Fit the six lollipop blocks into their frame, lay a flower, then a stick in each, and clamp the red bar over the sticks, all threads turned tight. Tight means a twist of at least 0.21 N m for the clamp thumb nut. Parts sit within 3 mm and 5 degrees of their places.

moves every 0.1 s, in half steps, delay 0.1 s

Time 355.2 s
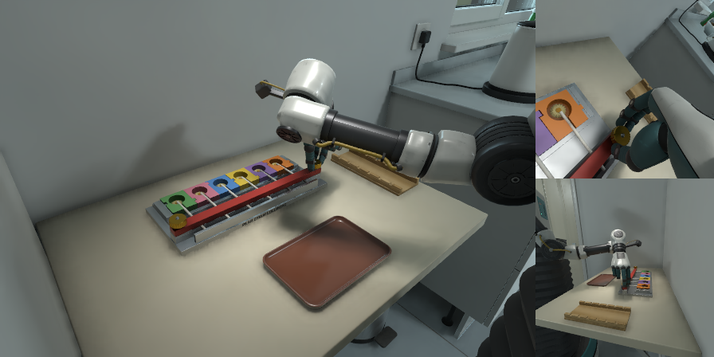C532 R528593416500600500546500589024t514525624i523564625m506564626r490543556l478541551e584555350

R501466497500452500500t500496500i500505500m500505500
R498460494500440500500t500492499i500511500m500512499r500499502l500499501
R481462484501446502500t501494500i500508500m500509499r500498506l501498505
R460468469501462502500t501497500m500505500r500499504l500499504
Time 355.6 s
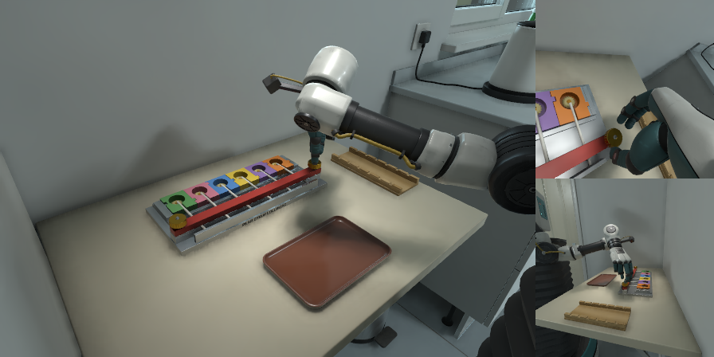C532 R527586415500600500511500599041t514518624i523573625m506574625r490541558l478540553e590558349

R434480453500466500500i500501500r500499503l501499503
R422490442500462500500t500501500r500500502l500500502
R417498438500460500500
R422498442500462500500r500500502l501500502
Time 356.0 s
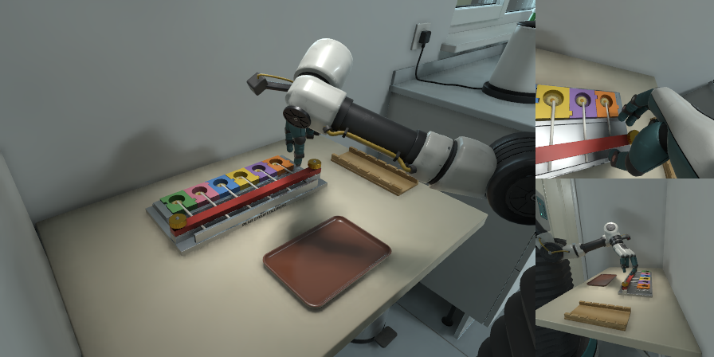C532 R512584405500600500485500599041t515518624i523574625m506575626r490541562l478539557e583557341

R436498452500468500500r500500502l501500502
R455496466501476502500r500500502
R476496480r500500502l500500502
hold
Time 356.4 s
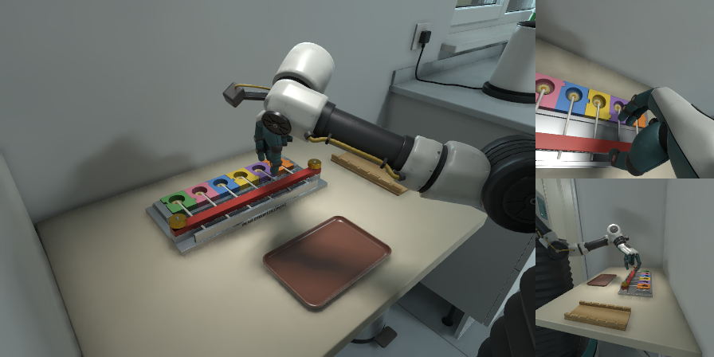C532 R502584398500600500468500595041t515519624i523574625m506575626r490541565l479539559e578555336

Rr500499501
hold
R501496497500498500500 B500500501
B503502510
B508505527
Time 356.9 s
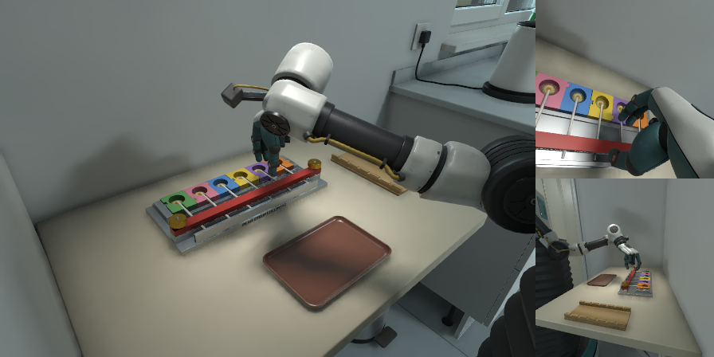C532 R501584397500600500467500594041t515519624i523574625m506575626r490540566l478539560e577555336

B514509546
R493500497 B517512559
B519513564
B517512559
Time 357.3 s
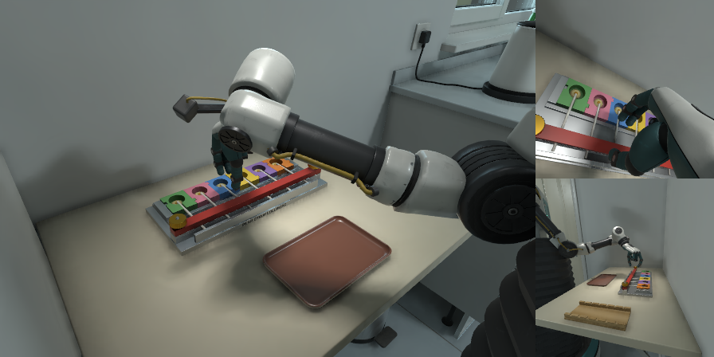C532 R477584377500600500453500588041t515519624i523574625m506575626r490540566l478539560e562555329

B514509548
B508505529
hold
hold
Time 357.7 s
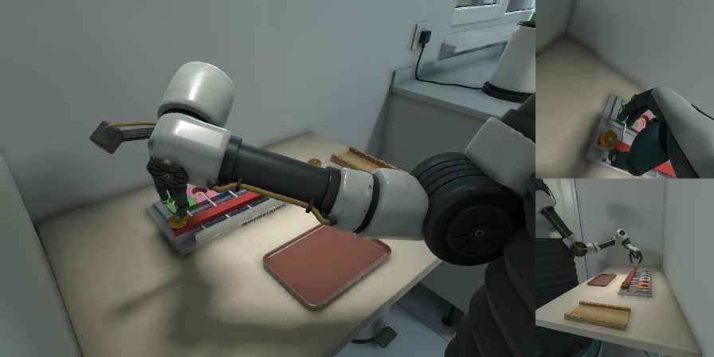C532 R464584363500600500444500583041t515519624i523574625m506575626r490540566l478539560e554555324

hold
hold
hold
hold
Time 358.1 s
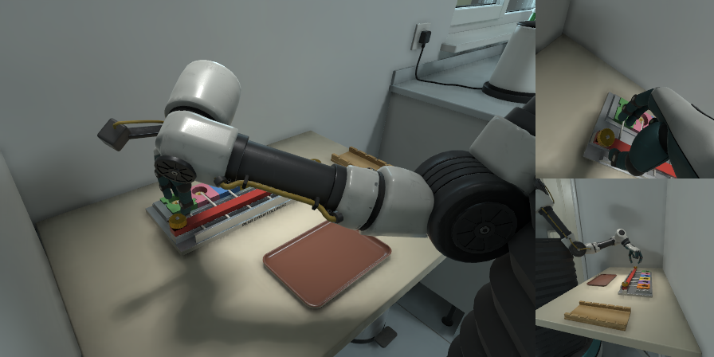C532 R465584364500600500445500583041t515519624i523574625m506575626r490540566l478539560e554555324

hold
hold
hold
R504496499
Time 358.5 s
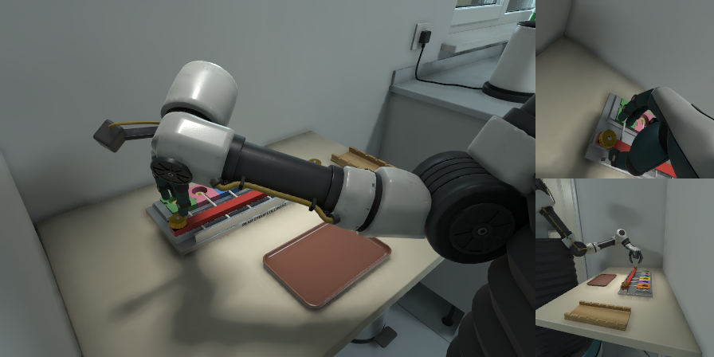C532 R465584364500600500445500583041t515519624i523574625m506575626r490540566l478539560e554555324

R501498497t500503500i500497500m500496500
R499512496t500505500i500496500m500495500
R497530497i500496500m500494500
R499542496t500504500i500496500m500494500
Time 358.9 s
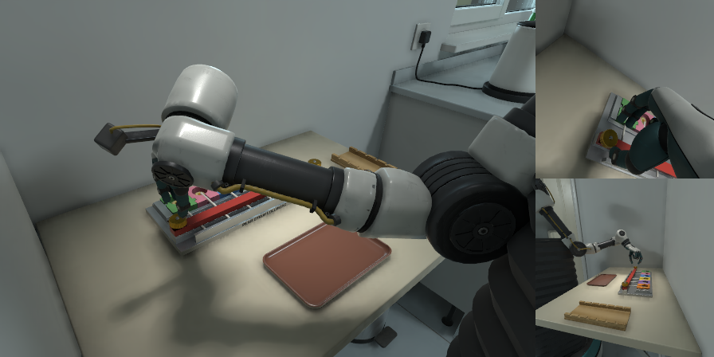C532 R464587364500600500445500583033t515522624i523571625m506570626r490540566l478539560e554555324

R501540497t500504500i500496500m500494500
R501526497i500496500m500494500
Rt500504500i500496500m500494500
Rt500499500i500496500m500500499
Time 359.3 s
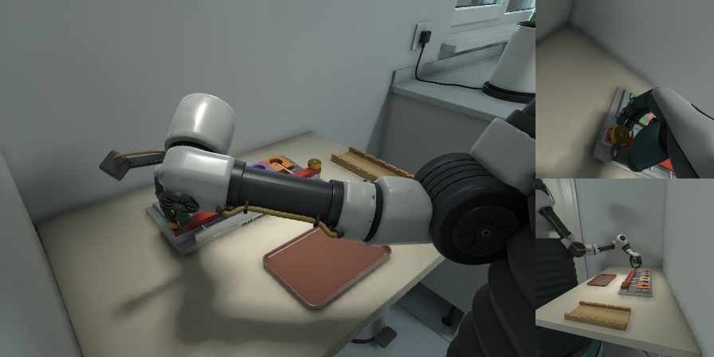C532 R464593364500600500445500583025t515525624i523566625m506564626r490540566l478539560e555556324

Ri500496500
R503498497t500509498i500497499m500494498l501500499
Rt502520495i499493498m499488497r500500497l501500497
Rt502523493i499490496m499487495
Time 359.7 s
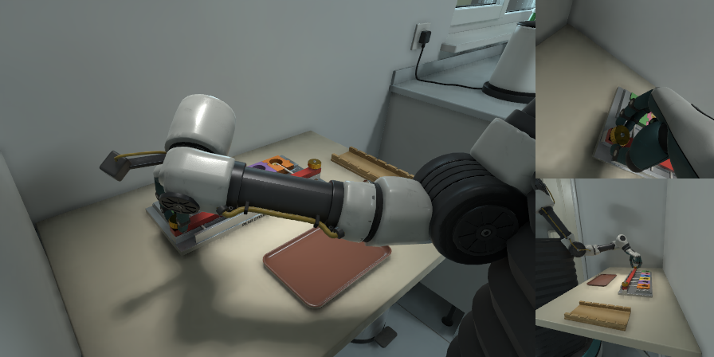C532 R464593364500600500445500583023t515526624i524564625m506564626r490540565l479539559e555556324

Rr500500497l501500497
R502496499500502500500m500487495r500500497l501500497
R502496499500506500500i498490497
R501496497500518500500r500500497l500500498
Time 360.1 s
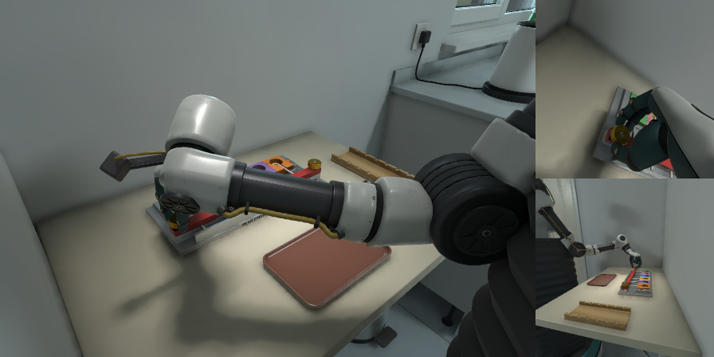C532 R464593364500600500446500584021t515527624i524564625m506563625r490540561l479539555e555556324

R501496497500530500500r500501497l500500498
R501496497500536500500t503524492i498489497m499486494l500500498
R504496499500538500500t505527491i498488496m499484493r500501498l500501498
R504496499500526500500t507530489i498487496m499482492r500501498
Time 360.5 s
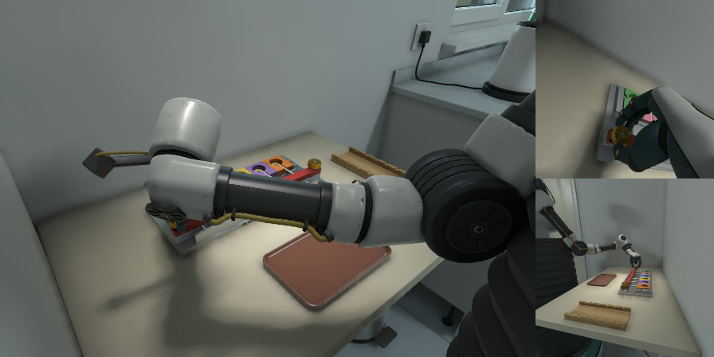C532 R464593364500600500467500594021t511527624i524563625m506564626r490541558l479540553e551553323

R504496499500512500500t509530489
Rm498482491r499501499l500501499
Rt511530489r499501499
hold
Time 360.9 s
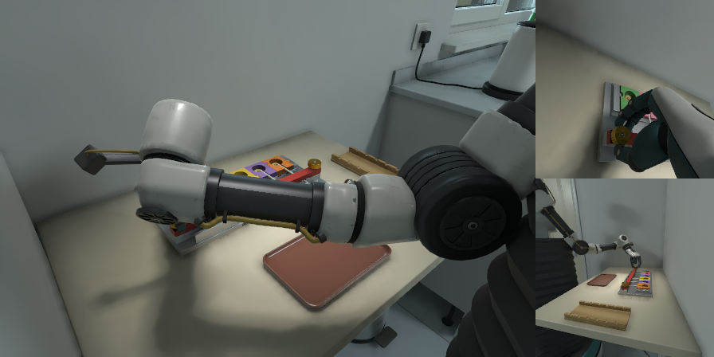C532 R464593364500600500471500596020t510528624i525562625m505564626r490542556l478541551e550552323

R504496499500512500500
R504496499500526500500
R502496499500524500500t511530489i496486495m501484493r500501500l500501500
Ri496485494m501487494
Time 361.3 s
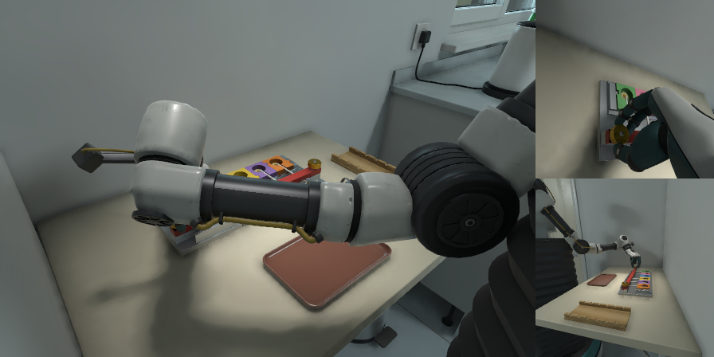C532 R464593364500600500483500599019t512528624i525563625m504560624r490542556l478541551e547551323

hold
hold
R499494496500498500500t507519495i498491497m501492497
R499492496500494500500t501503500i500498500m500498500
R499486496500482500500t500498500i500502500m499501500
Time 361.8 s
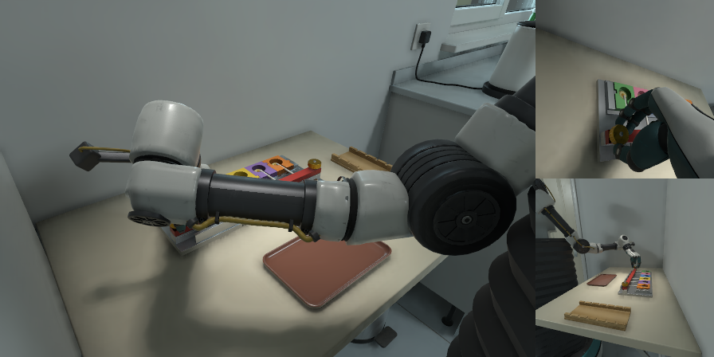C532 R464593364500600500482500598021t511527624i524564625m505561625r490543556l478542551e547551323

R499478496501468502500t500496500i500503500m499503500
R499466498501450502500t501493499i500507499m500509499r500499501l500499501
R503456497501440502500t502487500i500515500m501516499r500498504l500500503
R512440487500456500500t503490500i499512500m502515500r500499503l500499504
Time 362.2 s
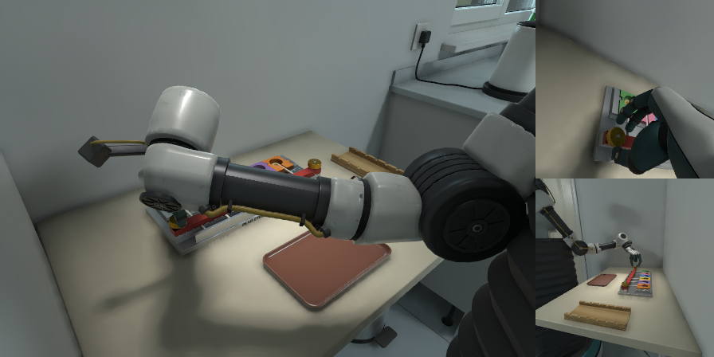C532 R464588364500600500452500588038t512519624i525573625m504571625r490542558l478542552e553554323

R523428475500482500500t502495500m502509500r500499507l501498506
R528424465l501498504
R528434465t501500500l501500502
R519458476r500500502l500500501
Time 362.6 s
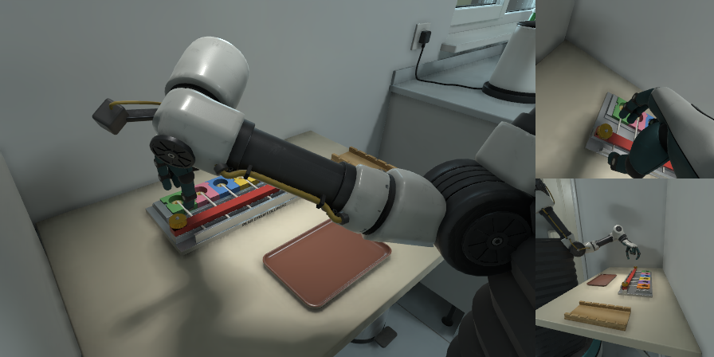C532 R469574358499600500445500584051t514514624i524580625m506580625r490540564l478540558e554555318

Rm500500501r500500502l500500501
hold
hold
Rl501499501
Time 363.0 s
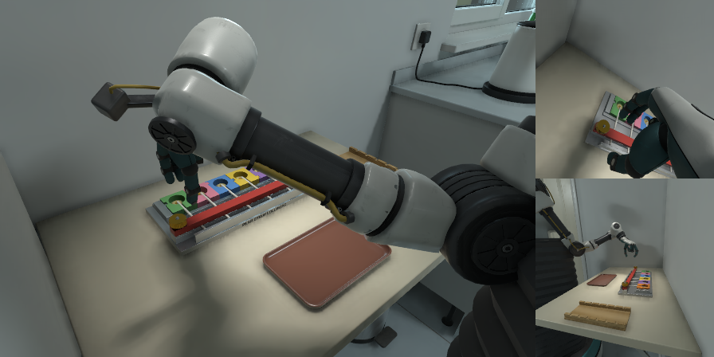C532 R470572357500600500445500584051t515514624i524580625m506580626r490540566l478540559e554555317

hold
hold
hold
hold
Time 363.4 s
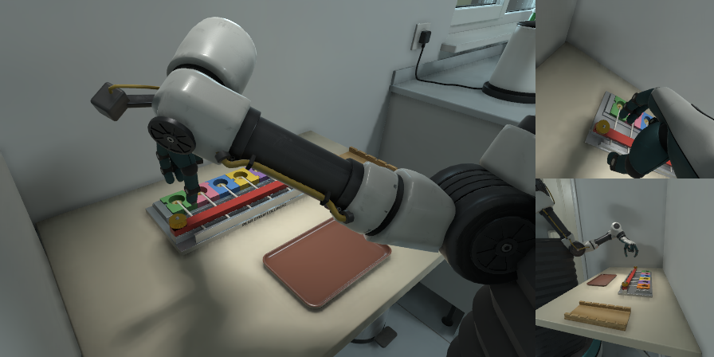C532 R470572357500600500446500584051t515514624i524580625m506580626r490540566l479539560e554554317

hold
hold
hold
hold
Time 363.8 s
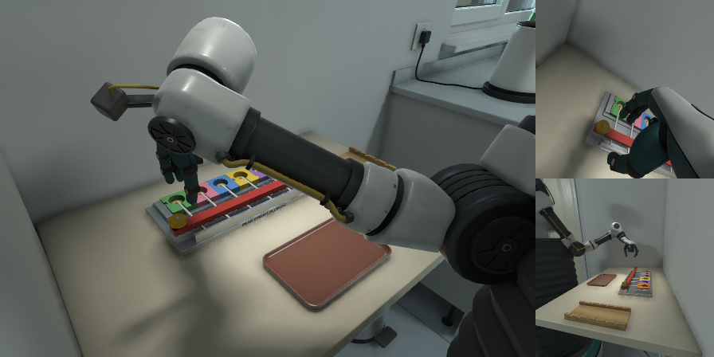C532 R470572357500600500446500584051t515514624i524580625m506580626r490540566l479539560e554554317

done
